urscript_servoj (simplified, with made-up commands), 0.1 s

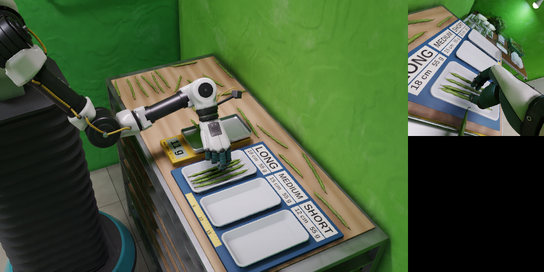R joints 27 14 75 -25 -102 88, 473 -446 60, 2 0 -100, -17 -99 0, 15, tips 15 32 124, 24 62 126, 6 62 125, -10 40 66, -21 39 59. Torso joints 428. Base. Camera -47 -1241 966, 38 66 -65, 86 -50 0
servoj([0.4638, 0.2476, 1.3083, -0.4370, -1.7814, 1.5420])
rq_move(215)
set_thumb([0.015, 0.032, 0.124])
set_index([0.024, 0.062, 0.126])
set_middle([0.006, 0.062, 0.125])
set_ring([-0.010, 0.040, 0.066])
set_little([-0.021, 0.039, 0.059])
set_torso([0.428])
set_base([0.000, 0.000, 0.0000])

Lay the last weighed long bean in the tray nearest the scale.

servoj([0.4195, 0.2406, 1.4668, -0.4301, -1.7750, 1.3477])
rq_move(214)
set_little([-0.021, 0.039, 0.060])
set_base([0.000, 0.000, -0.0002])
